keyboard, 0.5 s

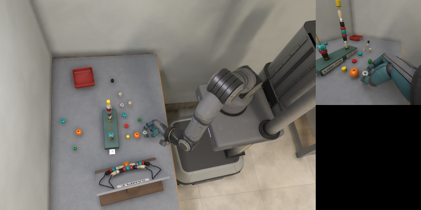R 81 1177 414, -65 74 -15, -22 0 97, 4, tips 13 27 104, 13 51 105, 6 37 53. Base. Camera 1959, 10 90 42, 99 -11 0

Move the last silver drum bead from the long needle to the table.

> f5 w1 x4
